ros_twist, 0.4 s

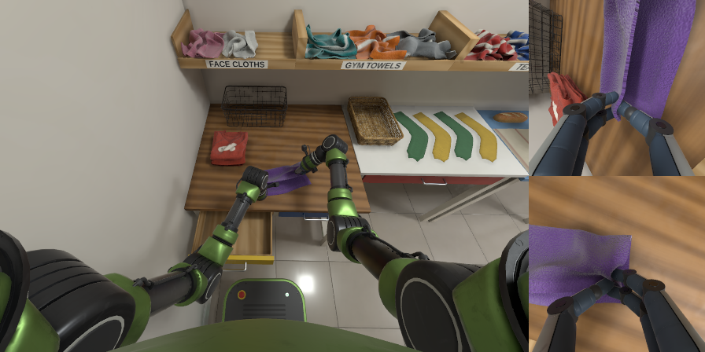R 651 -190 832, 29 8 -95, 41 -91 5, 0, tips 0 -13 141, 12 -1 146, -12 -8 142. L 580 26 832, 69 4 -73, -71 -18 -68, 0, tips 0 6 145, 12 -6 147, -12 -4 147. Base. Head 0 57. Camera 104 -1 1639, 54 0 -84, 0 -100 0

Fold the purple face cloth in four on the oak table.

right_twist: {linear: {x: -0.039, y: -0.012, z: -0.043}, angular: {x: 0.00, y: 0.00, z: 0.00}}
right_gripper: {position: 0.000}
right_thumb: {thumb_x: 0.000, thumb_y: 0.000, thumb_z: 0.000}
right_index: {index_x: 0.000, index_y: 0.000, index_z: 0.000}
right_middle: {middle_x: 0.000, middle_y: 0.000, middle_z: 0.000}
left_twist: {linear: {x: -0.040, y: -0.012, z: -0.044}, angular: {x: 0.00, y: 0.00, z: 0.00}}
left_gripper: {position: 0.000}
left_thumb: {thumb_x: 0.000, thumb_y: 0.000, thumb_z: 0.000}
left_index: {index_x: 0.000, index_y: 0.000, index_z: 0.000}
left_middle: {middle_x: 0.000, middle_y: 0.000, middle_z: 0.000}
cmd_vel: {linear: {x: 0.000, y: 0.000}, angular: {z: 0.000}}
head: {pan: 0.00, tilt: 0.00}
